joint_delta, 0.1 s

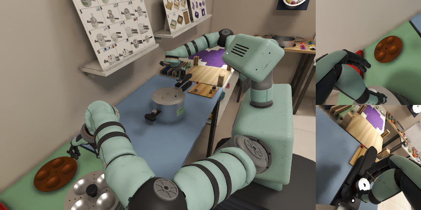R joints 133 68 -120 97 -125 126 -80, 521 -335 171, 0 1 -100, -22 -97 -1, 19, tips 12 20 105, 20 52 105, 6 51 106. L joints 134 96 -112 110 -125 83 -138, 543 384 217, 0 0 -100, -91 -41 0, 59, tips 12 -4 104, 18 -75 105, 3 -76 105. Torso joints 166. Base. Camera 113 611 685, 44 -70 -56, -87 -49 -5

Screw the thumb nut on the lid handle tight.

R471449490370561613594485t502513497i499494499m499493497 L500501500500500500500501t500500500i500500500m500500500 B500500500
